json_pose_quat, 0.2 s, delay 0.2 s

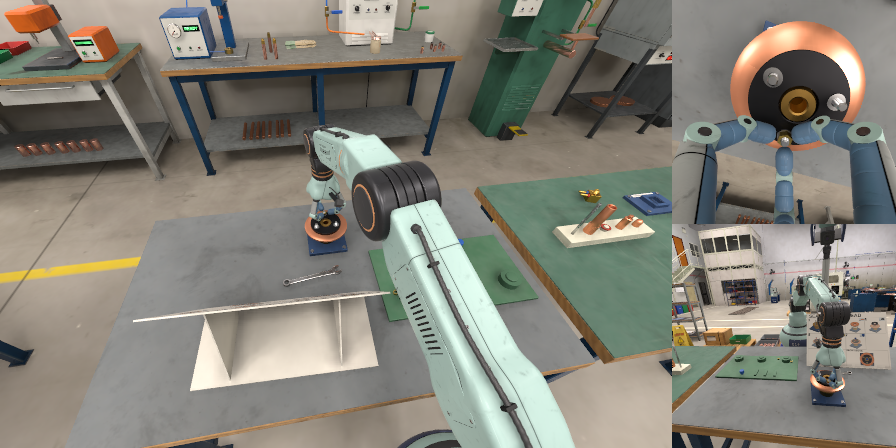R 661 118 945, 0 0 -100, 18 98 0, 19, tips 0 -18 133, 15 9 132, -15 9 133. Base. Camera 49 195 1551, 67 -13 -73, -18 -98 0
{"arm": {"position": [0.661, 0.118, 0.945], "rotation": [0.002, 0.092, 0.996, 0.000], "gripper": 0.019, "thumb": [0.000, -0.018, 0.133], "index": [0.015, 0.009, 0.132], "middle": [-0.015, 0.009, 0.133]}, "base": [0.000, 0.000, 0.000]}

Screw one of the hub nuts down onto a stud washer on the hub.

{"arm": {"position": [0.661, 0.117, 0.946], "rotation": [0.003, 0.071, 0.997, 0.000], "gripper": 0.013, "thumb": [0.000, -0.013, 0.133], "index": [0.011, 0.007, 0.133], "middle": [-0.010, 0.006, 0.133]}}
